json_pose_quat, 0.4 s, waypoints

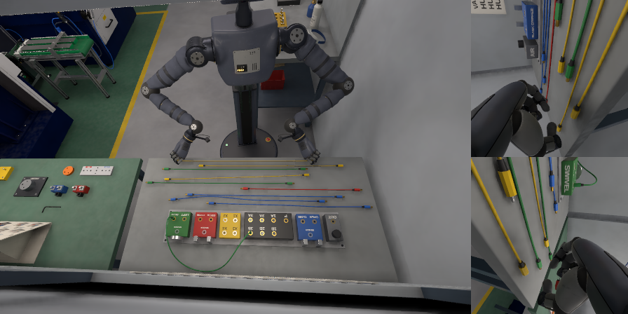R 376 -450 53, -11 -76 -65, 99 -14 -1, 10, tips 18 29 107, 17 65 108, 6 43 74, -10 41 65, -22 39 60. L 485 310 53, 11 76 -64, -99 15 0, 10, tips 18 -29 106, 17 -65 108, 7 -43 74, -10 -40 66, -21 -39 59. Base. Camera 992 -94 1053, -49 -2 -87, 10 99 -8
{"right": {"position": [0.376, -0.450, 0.053], "rotation": [0.274, 0.684, 0.596, -0.320], "gripper": 0.010, "thumb": [0.018, 0.029, 0.107], "index": [0.017, 0.065, 0.108], "middle": [0.006, 0.043, 0.074], "ring": [-0.010, 0.041, 0.065], "little": [-0.022, 0.039, 0.060]}, "left": {"position": [0.485, 0.310, 0.053], "rotation": [0.321, -0.592, 0.686, 0.277], "gripper": 0.010, "thumb": [0.018, -0.029, 0.106], "index": [0.017, -0.065, 0.108], "middle": [0.007, -0.043, 0.074], "ring": [-0.010, -0.040, 0.066], "little": [-0.021, -0.039, 0.059]}, "base": [0.000, 0.000, 0.000]}

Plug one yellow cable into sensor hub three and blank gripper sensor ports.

{"right": {"position": [0.377, -0.451, 0.040], "gripper": 0.011, "index": [0.018, 0.064, 0.108], "middle": [0.006, 0.044, 0.074], "ring": [-0.010, 0.041, 0.066]}, "left": {"position": [0.485, 0.310, 0.040], "rotation": [0.320, -0.593, 0.686, 0.276], "gripper": 0.011, "middle": [0.007, -0.044, 0.073], "little": [-0.022, -0.039, 0.058]}}
